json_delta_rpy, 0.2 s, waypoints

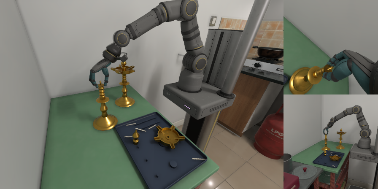R 564 -68 223, -1 0 -100, 99 -11 -1, 23, tips 12 22 105, 18 57 106, 4 57 105. Base. Camera 664 483 467, -44 -76 -48, -88 48 4

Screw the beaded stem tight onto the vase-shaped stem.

{"arm": {"position": {"x": 1.3, "y": -0.5, "z": 1.7}, "rotation": {"roll": 0.0, "pitch": 0.0, "yaw": -28.7}, "grip": 0.10, "thumb": {"thumb_x": 0.9, "thumb_y": 9.5, "thumb_z": -2.2}, "index": {"index_x": -1.2, "index_y": -7.0, "index_z": -2.3}, "middle": {"middle_x": 0.2, "middle_y": -3.4, "middle_z": -1.0}}, "base": {"forward": 0.1, "left": -0.2, "turn_left": 0.0}}
